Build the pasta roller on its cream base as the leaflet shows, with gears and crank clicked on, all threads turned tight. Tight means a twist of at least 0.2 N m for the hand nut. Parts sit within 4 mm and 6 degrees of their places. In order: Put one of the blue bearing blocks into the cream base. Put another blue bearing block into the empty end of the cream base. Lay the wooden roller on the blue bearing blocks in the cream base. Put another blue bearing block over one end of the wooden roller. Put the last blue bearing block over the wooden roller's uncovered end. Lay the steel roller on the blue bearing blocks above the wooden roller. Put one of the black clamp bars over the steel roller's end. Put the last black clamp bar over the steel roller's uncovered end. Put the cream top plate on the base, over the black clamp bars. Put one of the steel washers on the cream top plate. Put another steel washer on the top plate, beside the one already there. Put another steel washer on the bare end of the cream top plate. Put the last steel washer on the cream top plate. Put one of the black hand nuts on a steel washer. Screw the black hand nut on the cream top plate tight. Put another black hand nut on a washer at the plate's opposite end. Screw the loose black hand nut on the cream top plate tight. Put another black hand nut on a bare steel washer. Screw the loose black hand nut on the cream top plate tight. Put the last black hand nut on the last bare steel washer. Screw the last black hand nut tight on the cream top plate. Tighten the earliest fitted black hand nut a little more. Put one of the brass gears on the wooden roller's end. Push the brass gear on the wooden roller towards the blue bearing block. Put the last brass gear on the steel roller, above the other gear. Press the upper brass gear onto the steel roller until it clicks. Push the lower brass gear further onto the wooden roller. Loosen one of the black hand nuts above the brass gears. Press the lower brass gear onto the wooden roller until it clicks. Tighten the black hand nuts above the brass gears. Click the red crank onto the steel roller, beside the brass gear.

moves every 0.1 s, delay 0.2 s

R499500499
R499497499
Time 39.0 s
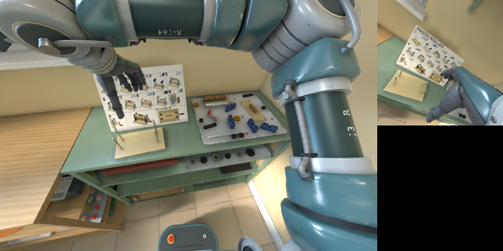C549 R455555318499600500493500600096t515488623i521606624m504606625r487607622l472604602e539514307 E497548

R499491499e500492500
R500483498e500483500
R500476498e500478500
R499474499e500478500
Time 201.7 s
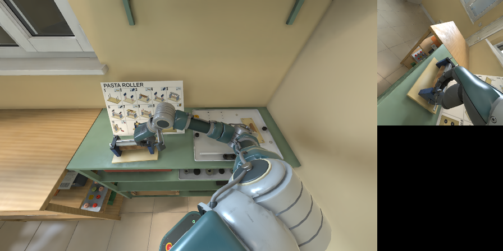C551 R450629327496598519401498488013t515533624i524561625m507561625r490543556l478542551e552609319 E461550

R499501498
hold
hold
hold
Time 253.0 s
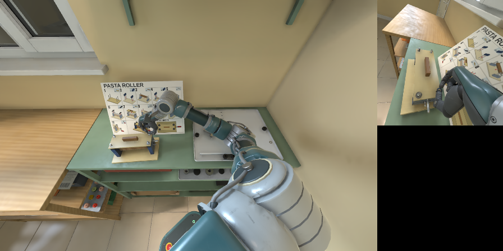C551 R448628341489597477410500544004t518533607i518558608m506545565r489542557l478542552e549609319 E461550

Ri499505500m500499504r500500502l501498502
Rm500500506r500500504l500499503
Rt499500500m500500506r500499503l501497504
Rm500500505r500500502l500499505
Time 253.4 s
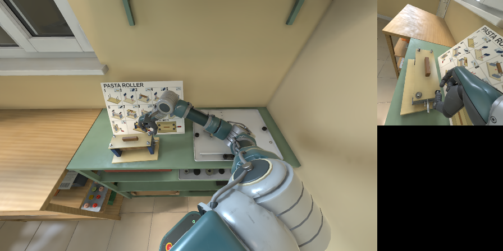C551 R448628341489597477410500544008t518530607i518562608m506544567r490542559l478541553e550609319 E461550

Rm500500502r500500502
Rm500500502r500500502
Rr500500502l501500502
Rr500500502
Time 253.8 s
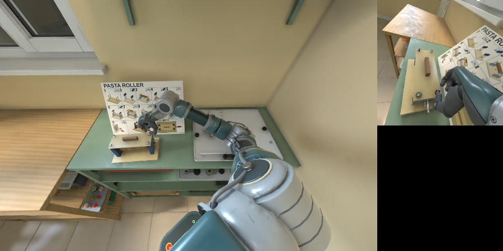C551 R448628341489597477410500544009t517530607i518564608m507544572r490542563l478539558e550609319 E461550

Rm500499501
hold
R501497499t500499500i500501500r500499501
R504488499500499501500
R510477499499499501500
R524469500496498501500r500499501
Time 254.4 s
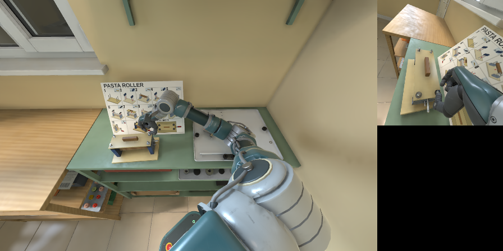C551 R449627341489597477410500544009t517530607i518564608m507543574r490541565l479539560e550609319 E461550

R538468501494496502500
R550478501493496503500
R557491501493497503500
R558503499494498503500e553485475
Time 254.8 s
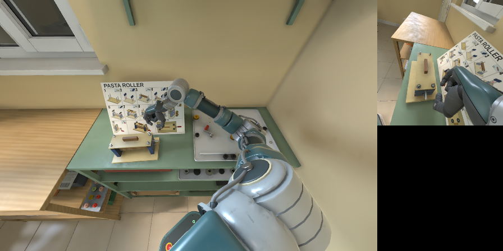C551 R461615342487595471409500540010t517529607i518565608m507543574r490540566l479539560e558603321 E461550

R557512497496498502500e547492468
R555517496497499502500e535508460
R555518495e527516456
R556518494499500501500e523516455
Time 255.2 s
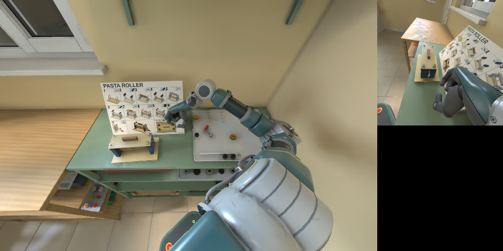C551 R486617342484592465408499538010t517529607i518565608m507543574r490540566l479539560e579597311 E461550

R556517493500501500500e520514455
R557516491501501500500
R557515490502501499500
R557515489502501499500
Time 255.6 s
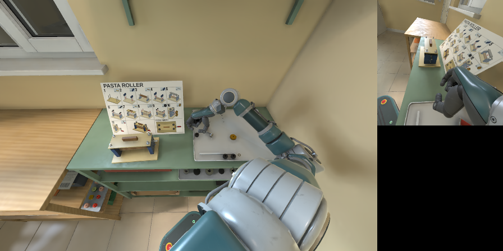C551 R510624340482592465408497540010t517529607i518565608m507543574r490540566l479539560e590604292 E461550

R556516488503501498500
R554520487503501498500
R552525487503501497500
R550530487503500497500
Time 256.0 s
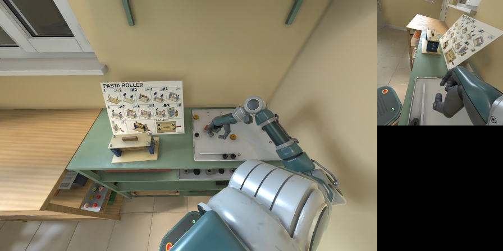C551 R535631336482594469409496541010t517529607i518565608m507543574r490540566l479539560e595607273 E461550

R548532487504500497500
R545532488504500497500
R540529489503501497500
R531523491503501497500
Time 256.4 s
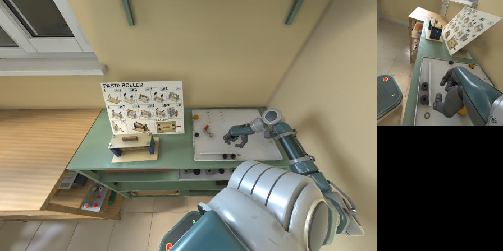C551 R557643331486596475409497542010t517529607i518565608m507543574r490540566l479539560e596609258 E461550

R521516494502500497500
R510508496
hold
hold
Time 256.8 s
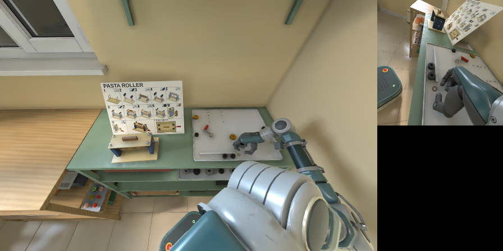C551 R570652328489597478410499543010t517529607i518565608m507543574r490540566l479539560e595609251 E461550

hold
hold
hold
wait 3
R498500501
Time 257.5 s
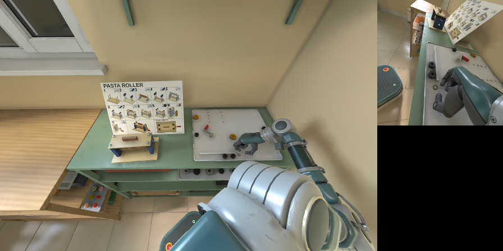C551 R570653328489597478409500542010t517529607i518565608m507543574r490540566l479539560e596609251 E461550

hold
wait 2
R498500500501501500500
R496502499501504500500
R495503498500506500500
